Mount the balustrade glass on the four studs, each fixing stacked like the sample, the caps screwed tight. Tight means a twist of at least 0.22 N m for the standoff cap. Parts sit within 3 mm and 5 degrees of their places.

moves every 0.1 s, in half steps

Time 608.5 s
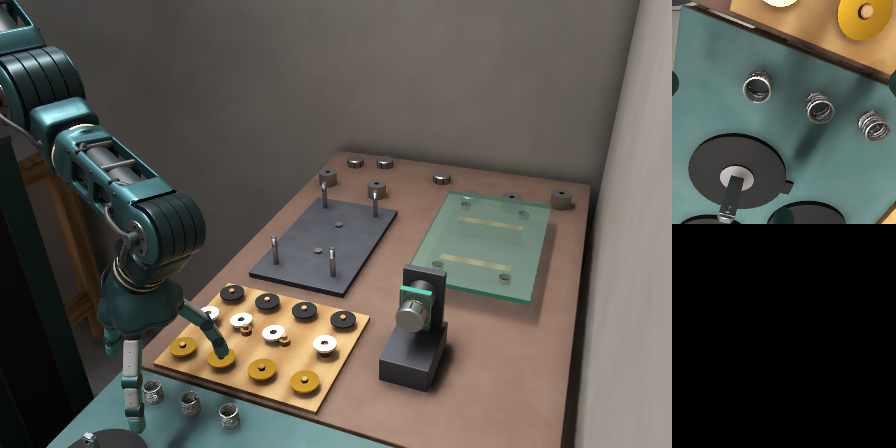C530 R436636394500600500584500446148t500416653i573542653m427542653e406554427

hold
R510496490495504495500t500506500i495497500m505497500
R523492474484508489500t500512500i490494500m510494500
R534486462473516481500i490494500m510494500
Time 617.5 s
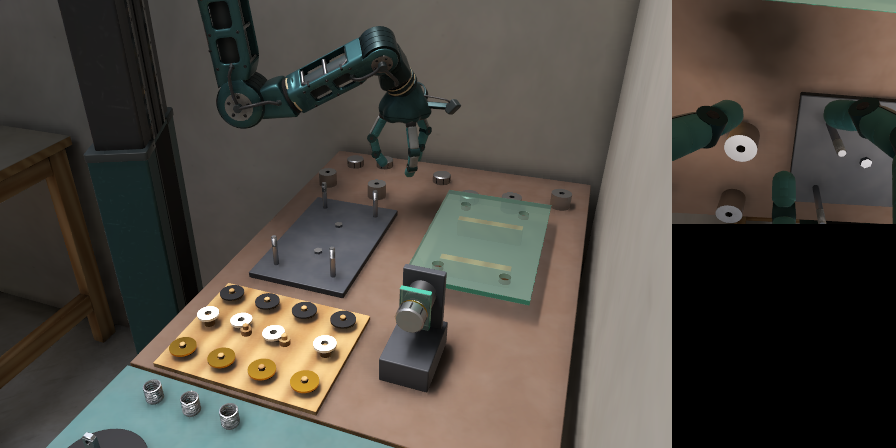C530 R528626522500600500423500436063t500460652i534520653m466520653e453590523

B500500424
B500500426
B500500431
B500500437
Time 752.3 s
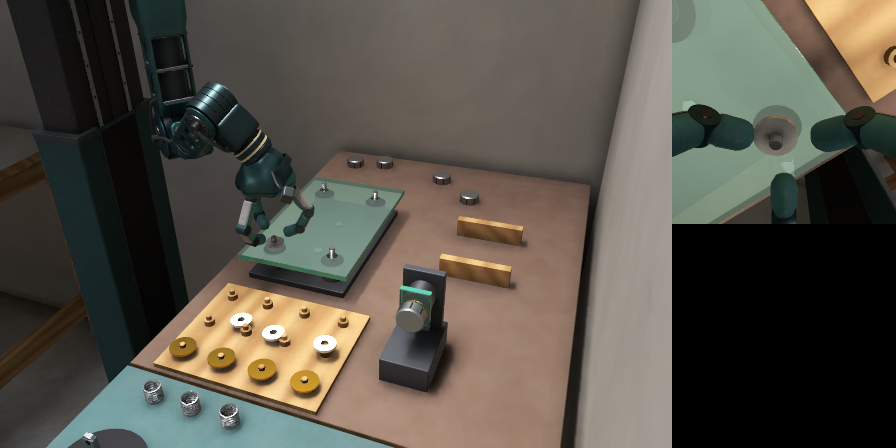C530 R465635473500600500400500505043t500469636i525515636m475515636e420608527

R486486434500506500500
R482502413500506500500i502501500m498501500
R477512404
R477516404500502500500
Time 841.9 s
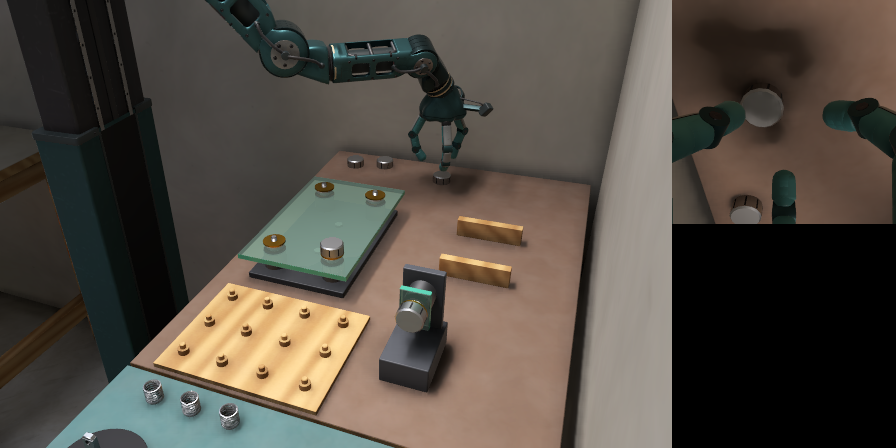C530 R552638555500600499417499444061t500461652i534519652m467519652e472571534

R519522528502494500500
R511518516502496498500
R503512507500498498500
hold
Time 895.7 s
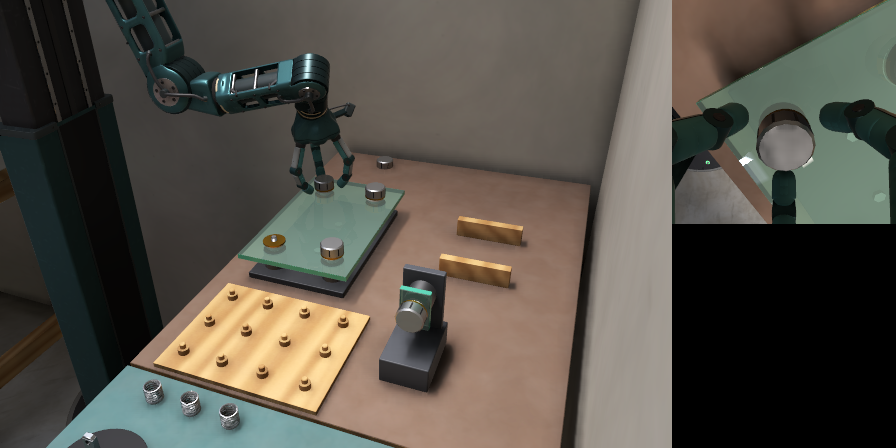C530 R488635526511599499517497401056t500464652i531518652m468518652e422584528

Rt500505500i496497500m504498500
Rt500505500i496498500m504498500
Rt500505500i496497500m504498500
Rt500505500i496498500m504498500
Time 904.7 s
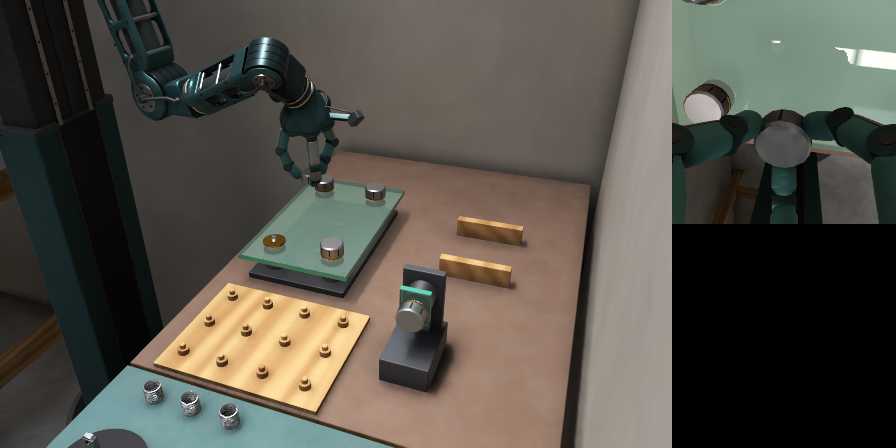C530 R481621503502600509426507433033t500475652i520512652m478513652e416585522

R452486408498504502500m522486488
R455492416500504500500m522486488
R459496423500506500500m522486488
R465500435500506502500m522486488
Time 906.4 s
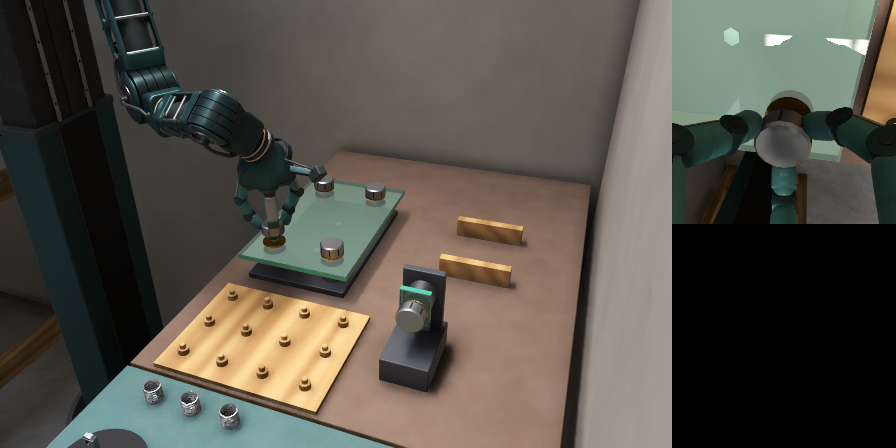C530 R466631475500599513423509437033t500475652i520512652m478513652e414583510

R500516498m521485488
R500508500m521485488
R500506502m521485488
R500504502m521485488
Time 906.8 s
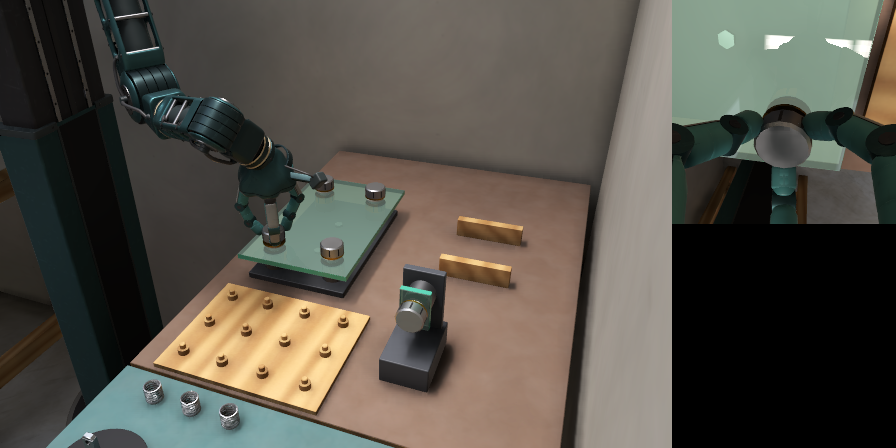C530 R467633475501599513423509437033t500475652i520512652m478513652e414583510

Rm521485488
Rm521485488
Rm521485488
Ri480489490m521485488
Rm521485488
R500504502500518500500m521485488
R498504502500550500500m521485488
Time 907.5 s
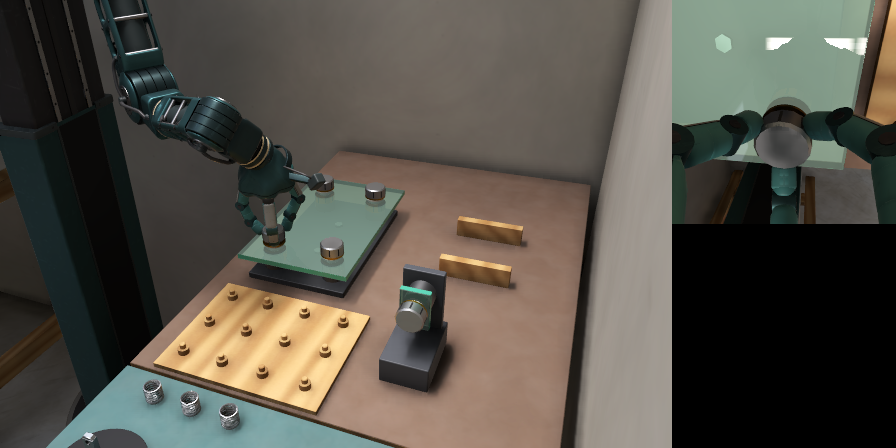C530 R467633475502599513417509446033t500475652i520512652m478513652e414583511

R498504502500570500500m521484488
R498504502500578500500m521484488
R498504502500580500500m521484488
R498504502500580500500m521484488
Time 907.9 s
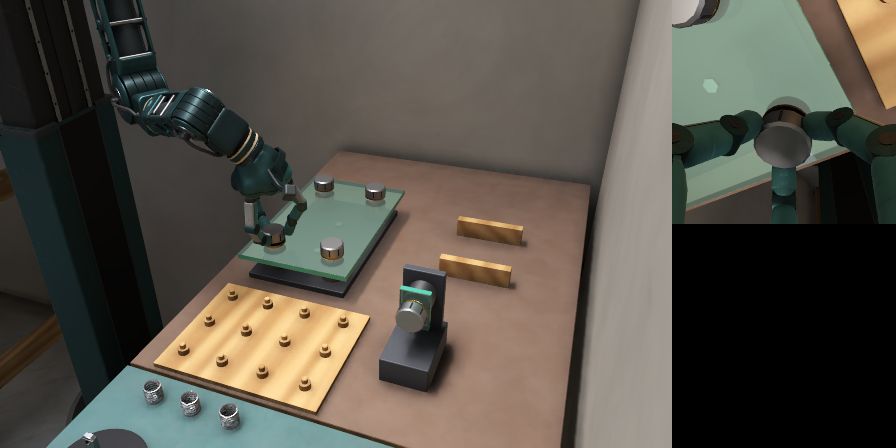C530 R466633475509599509400509500033t500475652i520512652m478513652e406587521

R498504502500578500500m521484488
R500504502500578500500m521484488
R500504502500560498500m521484488
R500504502500530498500m521484488
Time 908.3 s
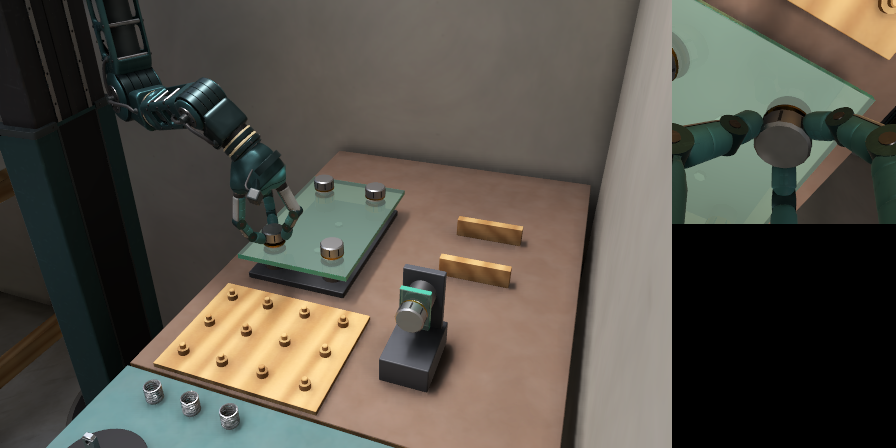C530 R466633475513599504412510546033t500475652i520512652m478513652e401588530

Rm521484488
Rm521484488
Rm521484488
R500504500500502500500t500509497i490494496m511492495
R500506500500504500500t500501500i499500500m501500500
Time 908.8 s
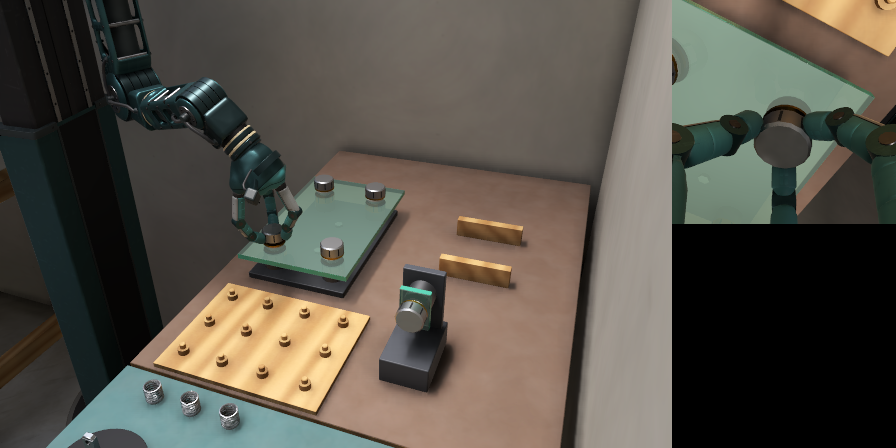C530 R466633475513599504413510548033t500475652i520512652m478513652e401589530

Rt500499500i501500500m499500500
R502506500502500502500t500498500i501501500m499501500
R502506500i502501500m499501500
R502504500500502500500t500498500i502501500m498501500
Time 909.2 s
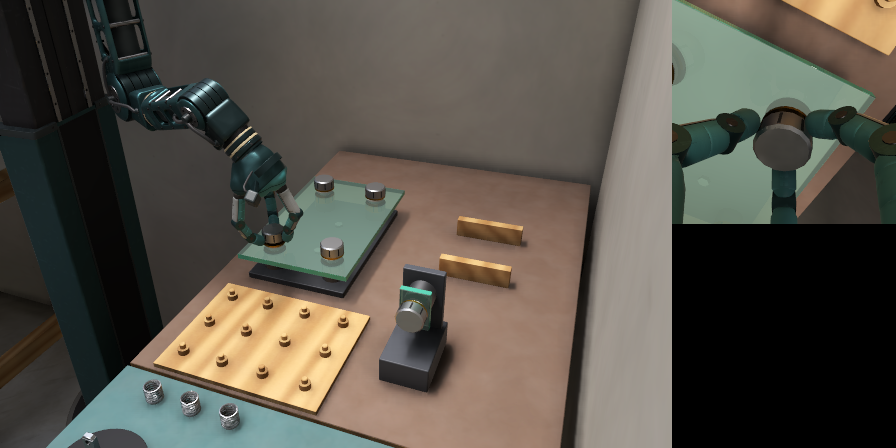C530 R466634475512599504413509549038t500472652i522513652m476514653e401589530

Rt500492500i509505500m493504500
R500500502500498500500t500487500i514508500m489506500
Ri512507500
R500502500500500500500i507504500
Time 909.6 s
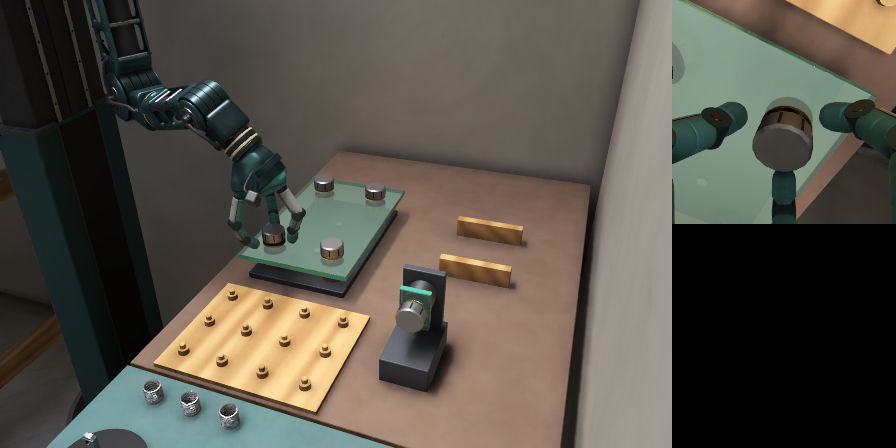C530 R466634475513599504413509549061t500461652i534519652m467519653e401589530

R502502498497502507500
R502500500492500521500
R492498509494496521500
R474500522498494512500
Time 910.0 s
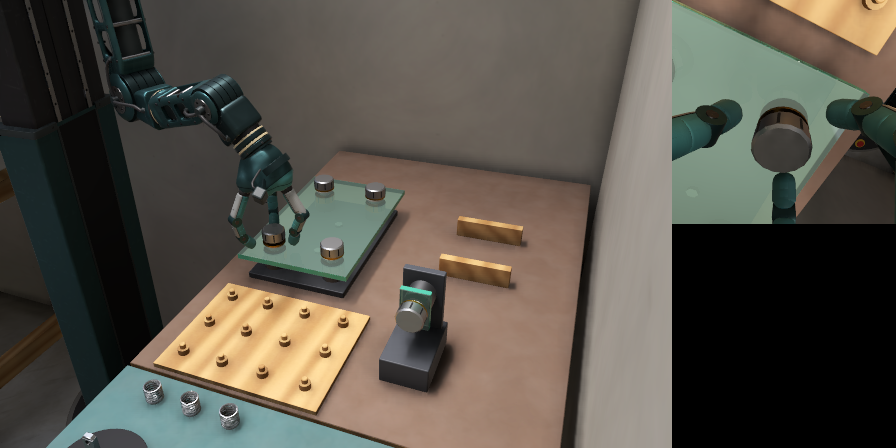C530 R466635476502600501412501548066t500459652i536521652m464521653e403588529

R462500509499494504500
R460500476500494500500
R486500457500494500500
R532500459500494500500t500506499
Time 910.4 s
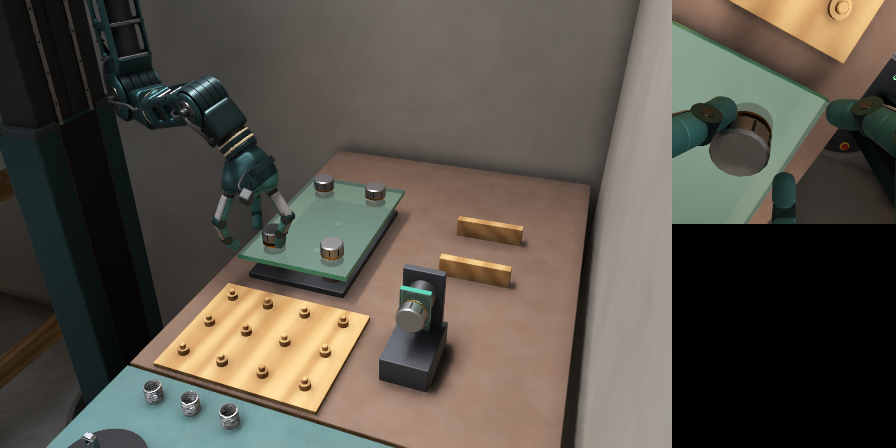C530 R460635473500600500410500543067t500457653i536521652m464521653e401588529

R566500474500494500500
R573500489500494500500t500501500
R552498514498494500500
R515500550498494500500t500499500m506497499
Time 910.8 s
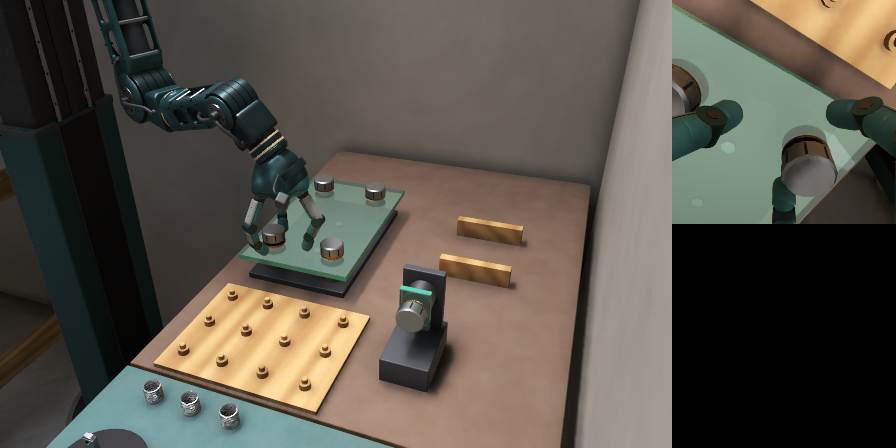C530 R473635471500600500408500539067t500459652i536521652m462522653e409587523

R483500570500494498500
R465498565500494498500m501500500
R457500537502494500500i496498500
R450500486500494500500i494497499
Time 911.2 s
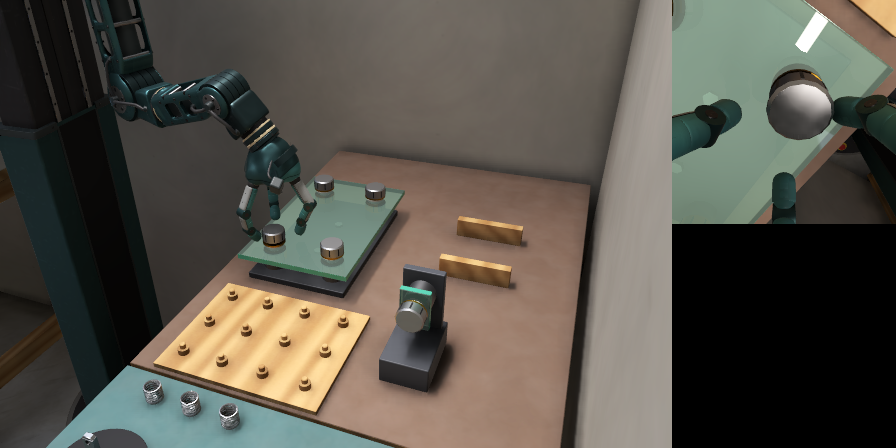C530 R466635482500600500406500534067t500459652i537522653m464521652e401589531

R455502449500494500500i498499500
R465502438502492500500
R492502446502494502500t500505500
R537500464500494502500t500507500
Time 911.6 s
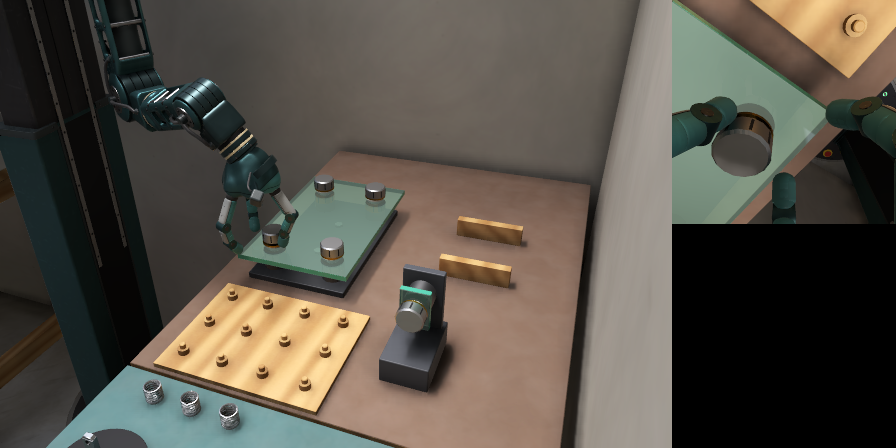C530 R460635471500600501404500529067t500457652i536521652m464521653e403588527

R566498484498494500500t500503500
R571498503498494500500t500501500
R550498524498494500500t500499500
R511500551500494500500m506496499
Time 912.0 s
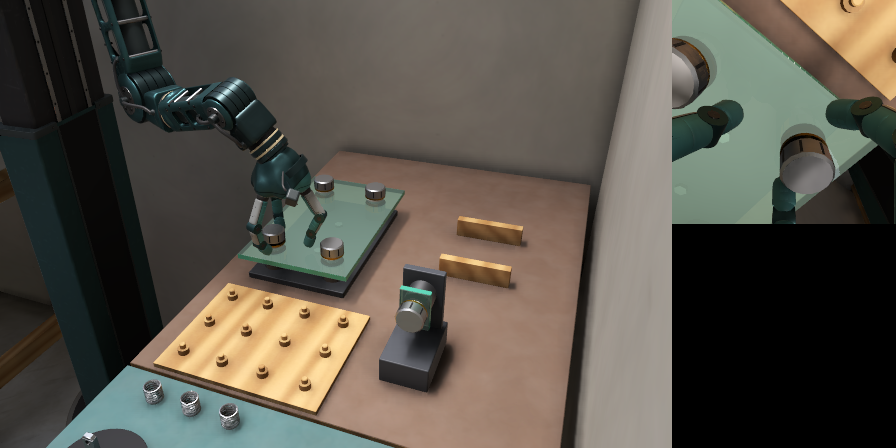C530 R473634472500600500403500525067t500460653i536521652m462522653e410587522

R476502565500494500500m503499500
R456500559500494498500m501500500
R449500531502494498500
R451500481500494500500i494497499
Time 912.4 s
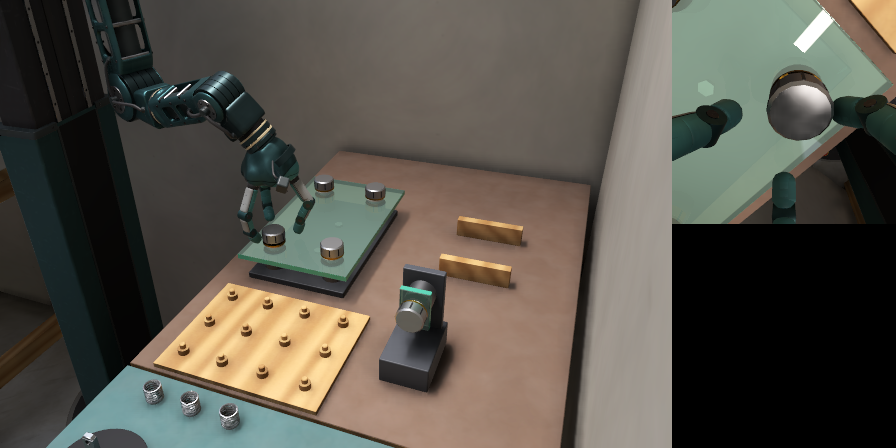C530 R465635482501600500402501520067t500459653i537522653m465520653e401589531

R462500444500494500500i498499500
R476502430502494500500
R501502441500494502500
R540500469500494502500t500507499
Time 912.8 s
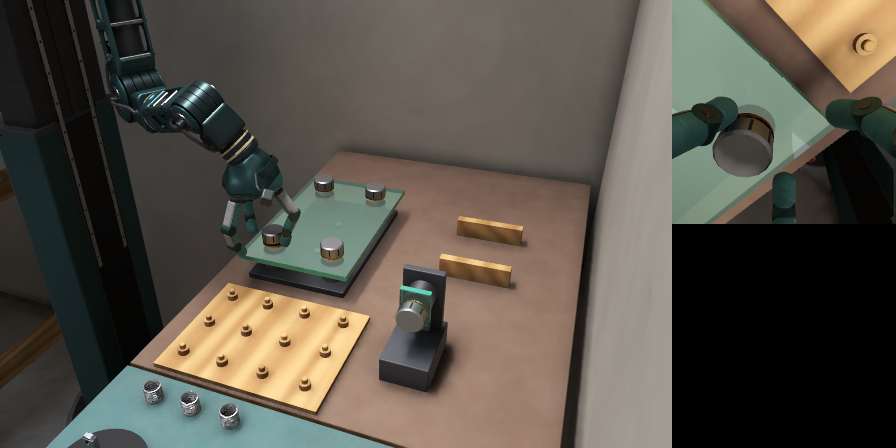C530 R461635470500600500401500515066t500457653i536521653m465520653e404588525

R568498496500494500500t500502500
R570498515500494500500
R547498531498494500500
R505500552498494500500m506497499
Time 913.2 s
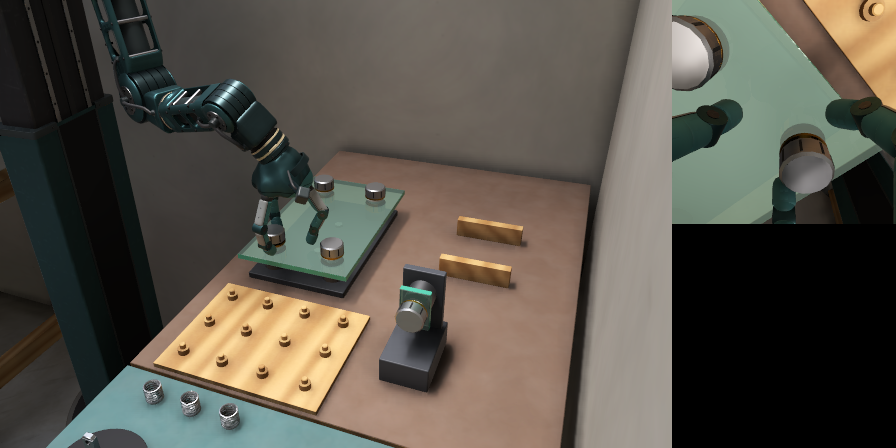C530 R473635473500600500400500510067t500459653i536521653m462522653e410586521

R466500561500494498500
R447500553500494498500m501500500
R445500522502494500500
R456500473502494500500i494497499
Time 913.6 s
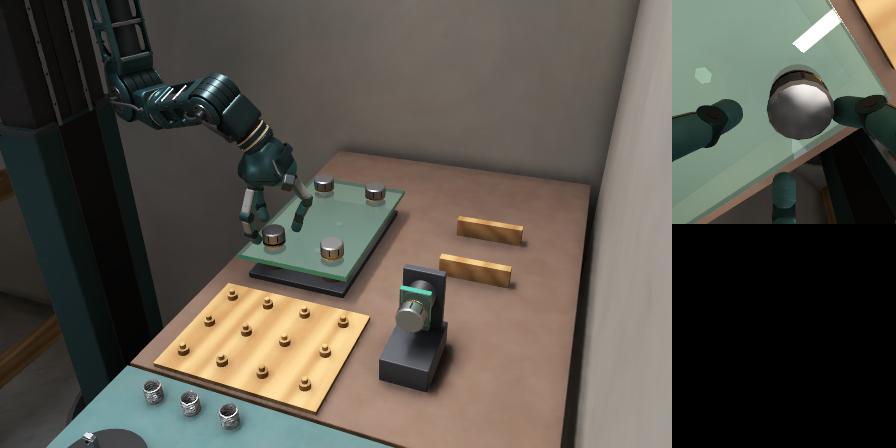C530 R464635482500600500400500505066t500459653i537522653m465520652e402588530

R471502440502494500500
R485502428500494502500i499500500
R509502441500494502500t500505499
R545500476500494500500t500506499
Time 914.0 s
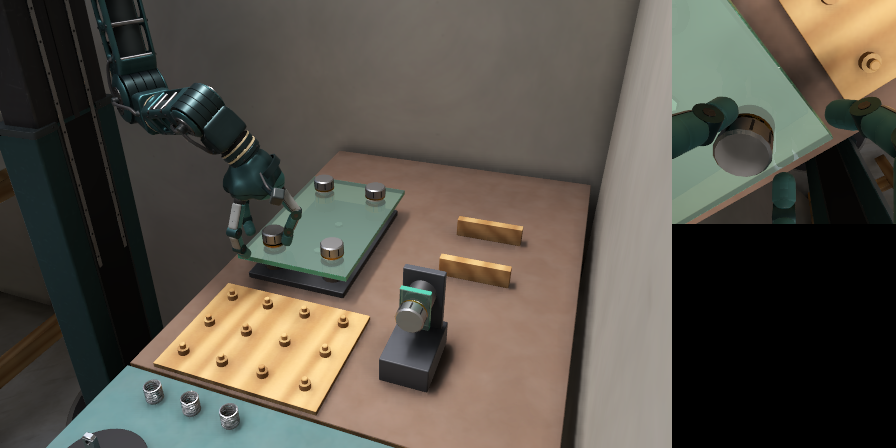C530 R462635470500600500400500500066t500458653i535520653m465520653e405587522

R566498506500494500500
R567498525498494500500t500500499
R535498529498496500500t500499500
R477500524t500499500m506496499
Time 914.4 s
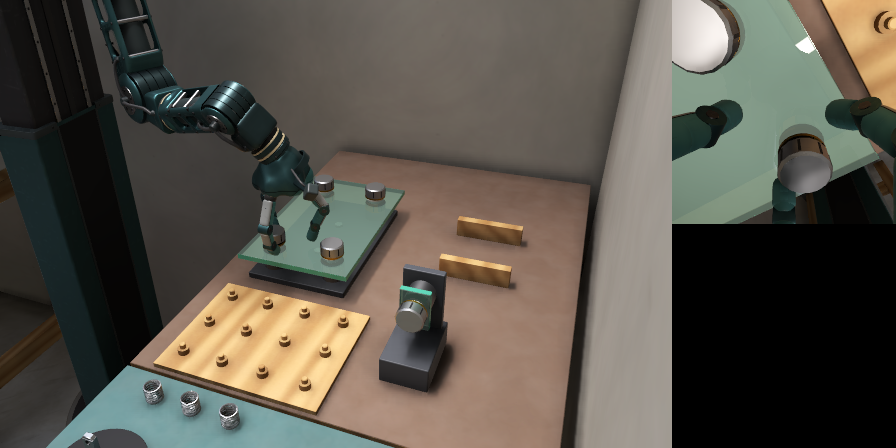C530 R473634473500600500400500495067t500459652i535520653m462522653e411586520

R450502515
R469498504500500498500m501500500
R489498502
hold
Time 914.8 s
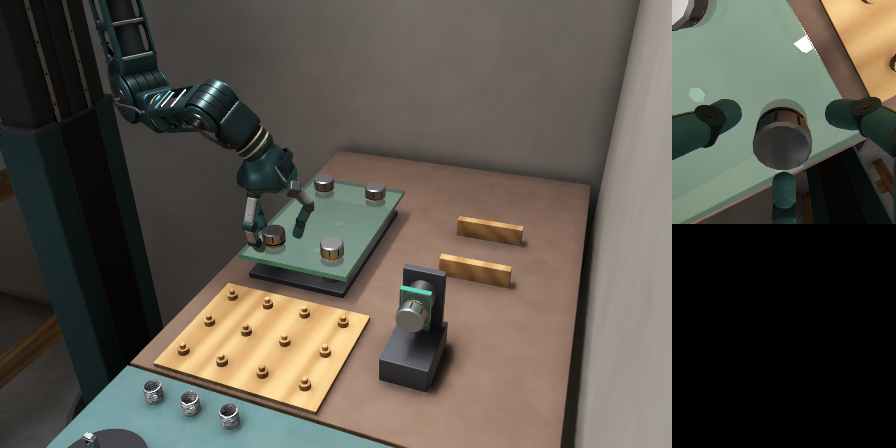C530 R466634475500600500400500495065t500458652i535520653m465520653e406587524

hold
hold
R500500498
R500500498
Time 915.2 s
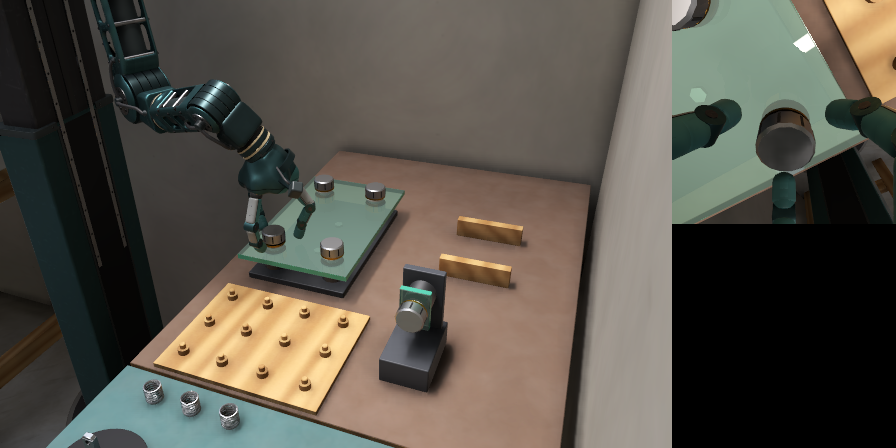C530 R467635475500600500400500495065t500458652i535520653m465520653e406587524

hold
hold
R513500519500498500500
R519500538500494500500
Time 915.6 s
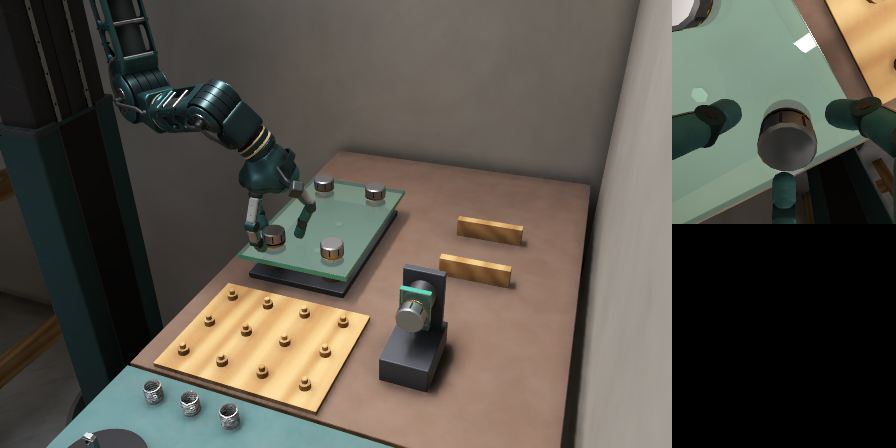C530 R468635476500600500400500495065t500458652i535520653m465520653e406587524

R492500541500494500500
R462500529500494500500
R455500492502494500500i495497499
R467498447500494500500
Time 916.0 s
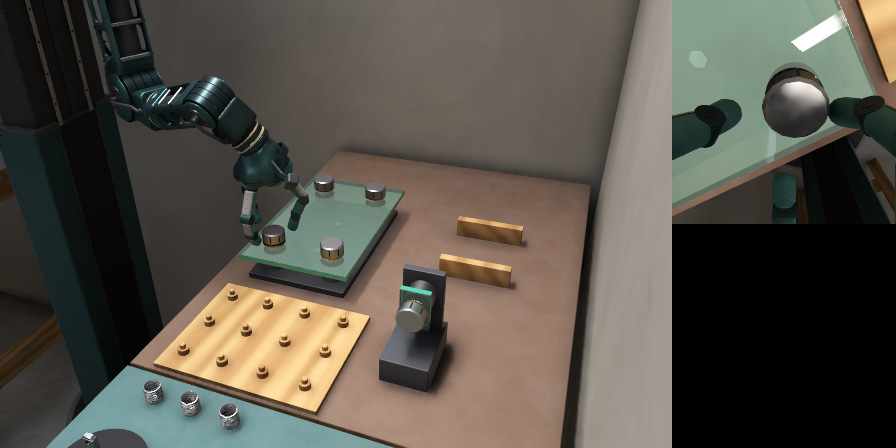C530 R463635481500600500401500490066t500458652i536521653m465520653e403588528

R487500428500492500500
R505502432500494502500t500502500
R533502464500494502500t500506500
R560500503500494500500t500504500
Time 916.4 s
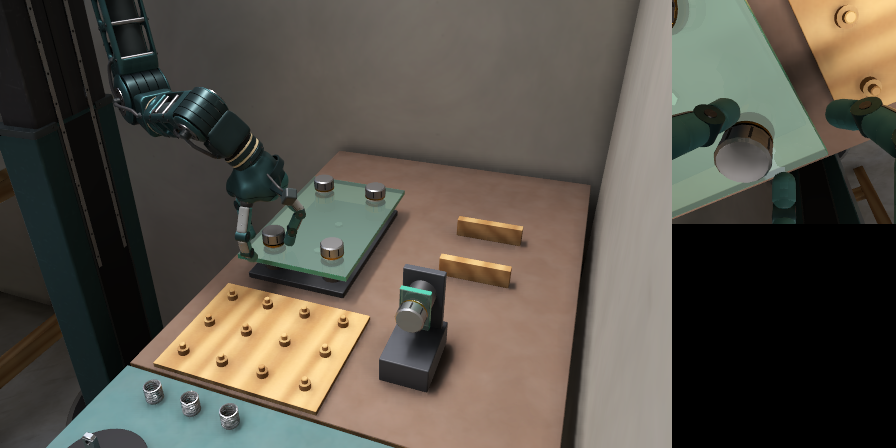C530 R464635468500600500401500484066t500458653i535520652m465520653e408586519

R566498529500494500500t500501500
R553498541498494498500
R514500547498494498500
R466502551500494500500m505497499
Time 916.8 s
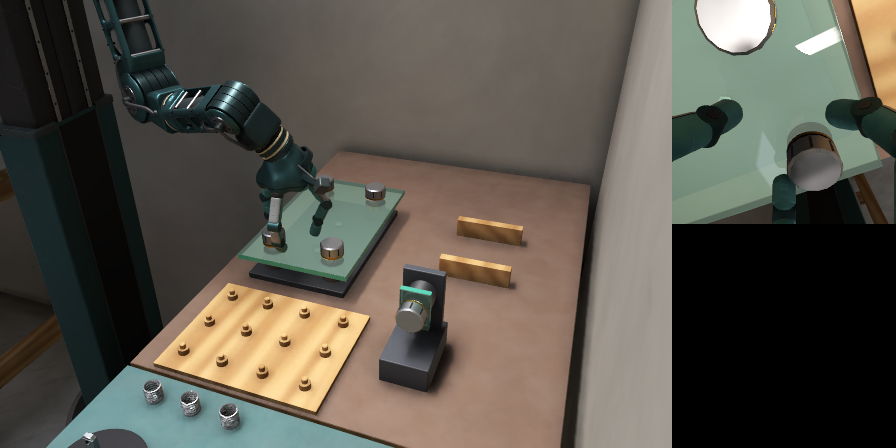C530 R473635476500600500402500479066t500459653i535520652m463521653e411586520

R441500542500494500500m501499500
R437498523502494500500i499500500
R452500485502494500500i494497499
R476500443500494500500
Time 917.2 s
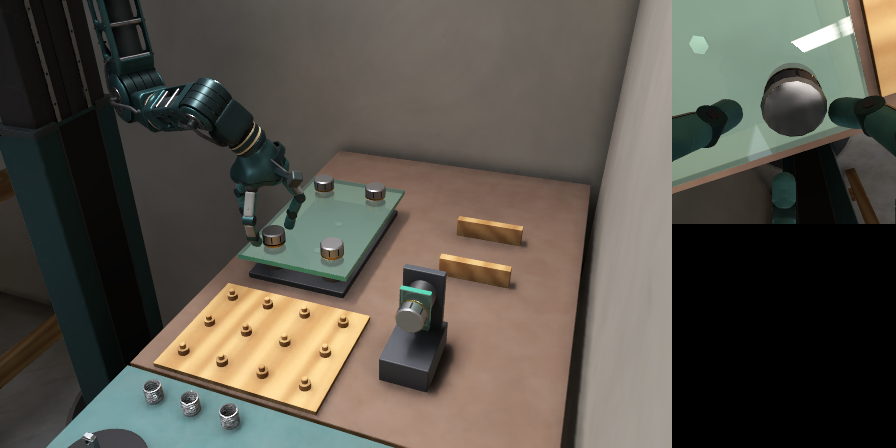C530 R462635480500600500403500475066t500459653i537521653m464521653e404588526

R499502429500494500500i499499500
R514502434500494502500
R539500467500494502500t500506499
R559498509500494500500
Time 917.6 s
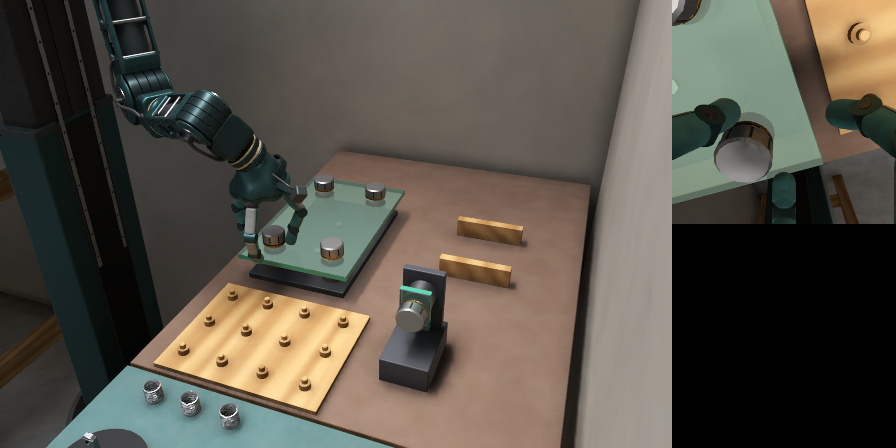C530 R465635468500600500405500470066t500458653i536521653m464521653e410585516

R560498538500494500500t500501500
R548498550500494498500
R507498550498494498500t500499500m506496499
R459502545500494500500m505497499
